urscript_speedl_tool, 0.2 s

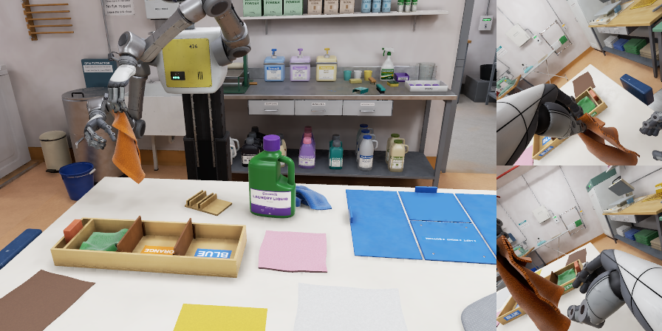R -560 515 1491, 72 47 -51, -57 0 -82, 30, tips 15 28 135, 25 74 136, 6 73 136, -11 75 132. L -470 373 1436, 0 100 0, 21 0 98, 0, tips 20 -57 132, 27 -74 135, 6 -74 134, -11 -70 131. Base. Camera 746, -1 40 92, 100 4 0

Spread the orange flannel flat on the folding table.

speedl(in_tool([0.000, 0.000, 0.000, 0.00, 0.00, 0.00]), a=5) # right
rq_move(182) # right
set_thumb([0.000, 0.000, 0.000]) # right
set_index([0.000, 0.000, 0.000]) # right
set_middle([0.000, 0.000, 0.000]) # right
set_ring([0.000, 0.000, 0.000]) # right
speedl(in_tool([0.000, 0.000, 0.000, 0.00, 0.00, 0.00]), a=5) # left
rq_move(255) # left
set_thumb([0.000, 0.000, 0.000]) # left
set_index([0.000, 0.000, 0.000]) # left
set_middle([0.000, 0.000, 0.000]) # left
set_ring([0.000, 0.000, 0.000]) # left
set_base([0.000, 0.000, 0.00])
